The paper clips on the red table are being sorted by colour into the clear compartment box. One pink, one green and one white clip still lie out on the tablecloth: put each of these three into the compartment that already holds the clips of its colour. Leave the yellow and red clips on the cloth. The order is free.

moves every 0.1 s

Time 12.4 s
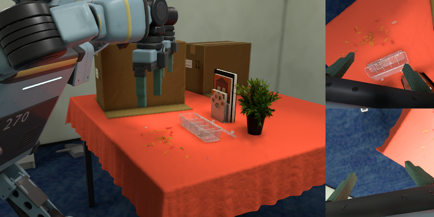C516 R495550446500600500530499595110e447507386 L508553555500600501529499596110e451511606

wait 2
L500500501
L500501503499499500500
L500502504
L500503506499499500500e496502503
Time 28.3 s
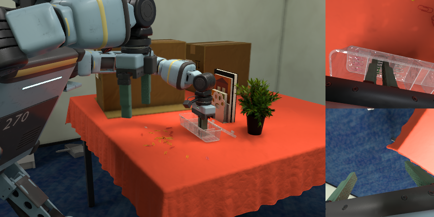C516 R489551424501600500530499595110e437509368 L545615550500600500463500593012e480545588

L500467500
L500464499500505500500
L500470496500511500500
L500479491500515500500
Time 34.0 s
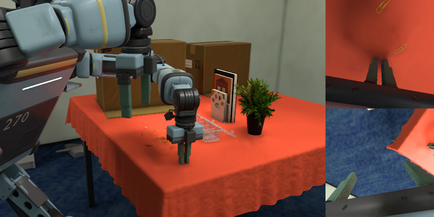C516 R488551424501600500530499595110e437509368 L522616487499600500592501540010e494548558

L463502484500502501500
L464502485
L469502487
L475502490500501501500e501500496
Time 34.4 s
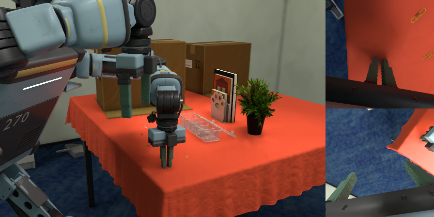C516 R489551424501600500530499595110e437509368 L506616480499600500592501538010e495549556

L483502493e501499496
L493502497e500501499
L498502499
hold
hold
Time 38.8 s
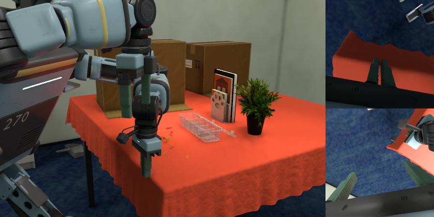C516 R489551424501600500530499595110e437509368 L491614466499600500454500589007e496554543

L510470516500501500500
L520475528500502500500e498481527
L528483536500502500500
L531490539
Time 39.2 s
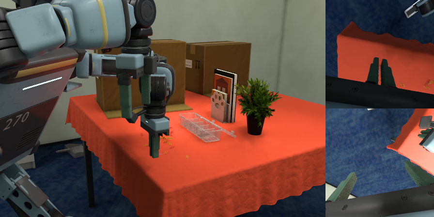C516 R489551424501600500530499595110e437509368 L499603477500600500456500590007e495546554

L531495540500501500500
L532496540500502500500
L532497541500502500500
L532497540e489495525
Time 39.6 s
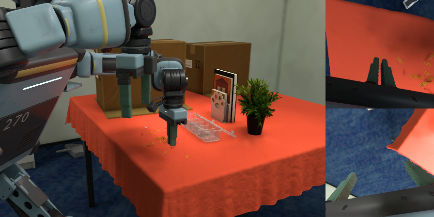C516 R489551424501600500530499595110e437509368 L514601495499600500458500591007e491546569

L532496540500501499500e489493523
L532496540500502499500e491495518
L531498540e491498516
L532499540500501500500e493498512
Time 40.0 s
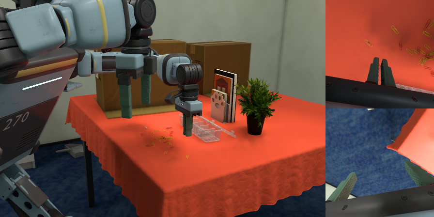C516 R489551424501600500530499595110e437509368 L528600512499600499460500592007e487543578

L532501541500502500500
L531503540501502499500
L529505537
L527505534500501499500
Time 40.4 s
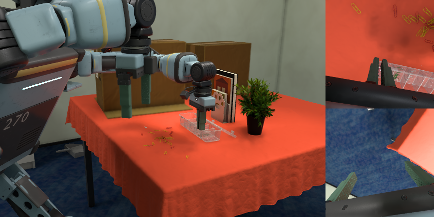C516 R489551424501600500530499595110e437509368 L540601528499600500462500592007e485544581

L522504528
L516503521500501500500
L508502511
hold
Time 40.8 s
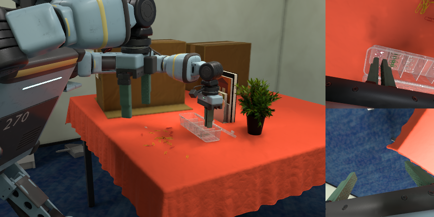C516 R489551424501600500530499595110e437509368 L549602539499600499463500593007e485545581

hold
hold
hold
L501513500e499501500
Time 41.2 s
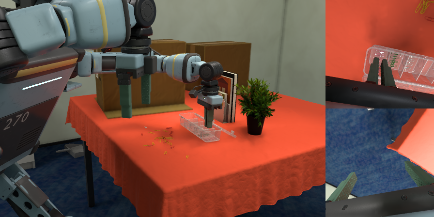C516 R489551424501600500530499595110e437509368 L549602539499600500463500593007e485545581

L500525500
L500527500
L500523500
L500515500
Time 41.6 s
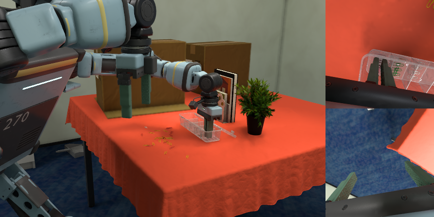C516 R489551424501600500530499595110e437509368 L549614539499600500463500593007e485548580

L500507499500501499505
hold
L500500500500500500500
hold
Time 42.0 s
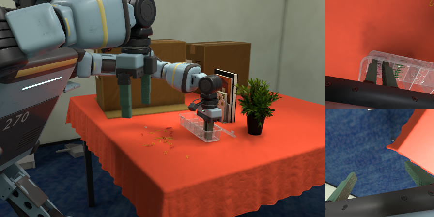C516 R489551424501600500530499595110e437509368 L549615539500600500464500593012e485549580

hold
hold
R500498500 L500498500
R500493500e502502500 L500493500e499502500
R500486500e504502500 L501486500e497501499
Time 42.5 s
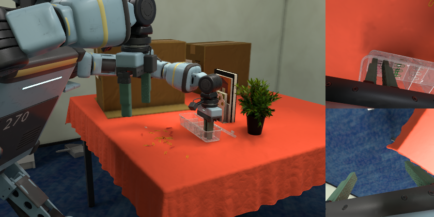C516 R489549424501600500530499595110e437509368 L549613539500600500464500593012e485549580

R500481500e504497501 L501481500e497497498
R500477500e503493502 L501476500500500499500e497494498
R500477500500500499500e502490503 L500476500e497491498
R500479500e501487502 L500479500e498488497
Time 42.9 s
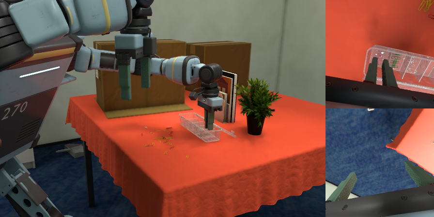C516 R489539424501600501530499595110e438506369 L550603539501600499464501593012e483546579

R499479500e500486503 L500479500e498487496
R500478500e500484504 L501478500e498486496
R500480500499500500500e499484504 L500480500e498486496
R500482500e499484503 L500482500e497485496
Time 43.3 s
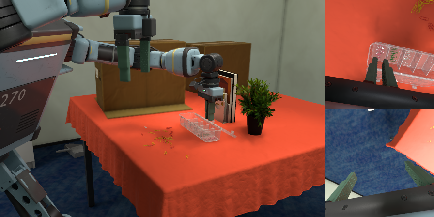C516 R488530424502600500530499595110e438500370 L550594539501600500464501593012e482540578

R500478501e498483503 L501478499500500499500e497484496
R499479500e497482503 L501478499e497484496
R499481500e497483502 L500481501e497485495
R500481500500500499500e496483503 L500482501e497484494
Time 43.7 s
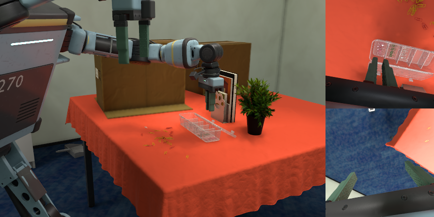C516 R488520424502600500530500595110e437492371 L550584539501600500464501593012e481533576

R500481500e496482504 L500480500e496483493
R500481500e495482505 L500481500e496483492
R500482500e495482506 L500482499e496484490
R501487500500500501500e495485506 L499487500e495486488
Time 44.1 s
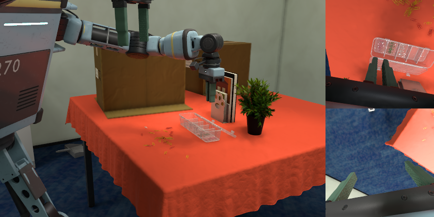C516 R488512424502600500530499595110e435484373 L550576539501600499464501593012e479526572

R501492500e494487506 L499493500500500501500e494487485
R501499499500500501500e497495504 L499501501e496496487
R501504499501500501500 L498505501501500501500e498504494
hold
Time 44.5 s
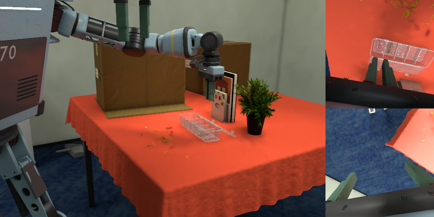C516 R488511424500600501530499595110e434482375 L549576539499600500464500593012e477524567

R500497501500500500500
hold
R500498500
L494501503500505500500
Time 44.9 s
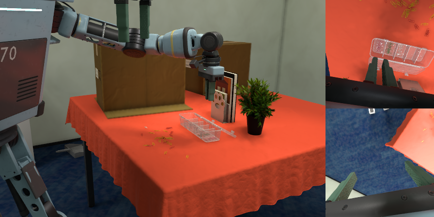C516 R489511424500600501530499595110e434482375 L549575539500600500464500593012e478524567

L484505509500512500500
L476508514500516500500
L474509515499518500503
L474509514499518500500
